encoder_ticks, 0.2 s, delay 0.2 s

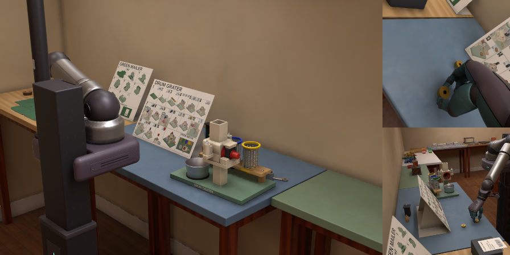R joints -83 76 -38 78 51 8 6, 423 513 896, 0 0 -100, 91 42 0, 10, tips 16 28 124, 15 64 125, 6 44 67, -9 40 59, -21 40 53. Torso joints 851. Base. Camera -870 -1382 1759, 66 68 -32, 72 -69 0
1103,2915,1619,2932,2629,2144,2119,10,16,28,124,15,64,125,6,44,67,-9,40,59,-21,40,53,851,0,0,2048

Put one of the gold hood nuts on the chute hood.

1037,2883,1514,2959,2625,2240,2206,0,16,42,120,17,51,121,7,45,63,-10,42,56,-21,41,52,851,0,0,2048
